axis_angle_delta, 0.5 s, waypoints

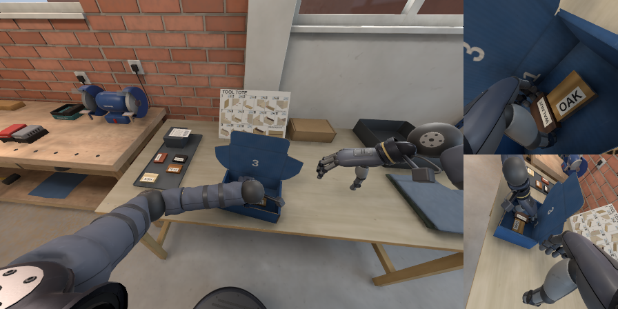R 498 -252 218, 0 0 -100, 33 95 0, 80, tips 15 -1 125, 21 94 126, 4 94 126, -13 95 122, -28 96 107. L 512 33 20, 2 24 -97, -100 7 0, 69, tips 15 -6 124, 21 -90 125, 4 -91 125, -13 -85 121, -27 -89 109. Base. Head 11 43. Camera 131 16 617, 72 15 -68, 20 -98 0

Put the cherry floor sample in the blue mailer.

right position: 0.0 0.0 0.0; gripper: 7.9; thumb: 0.0 0.0 0.0; index: 0.0 0.0 0.0; middle: 0.0 0.0 0.0; ring: 0.0 -0.1 0.0; little: 0.0 0.0 0.0
left position: 0.0 0.0 0.0; gripper: 8.5; thumb: 0.0 0.9 0.0; index: 0.0 -0.6 0.0; middle: 0.0 -0.5 0.0; ring: 0.0 -1.2 0.0; little: 0.0 -0.8 -0.3
base: 0.0 0.0 0.0
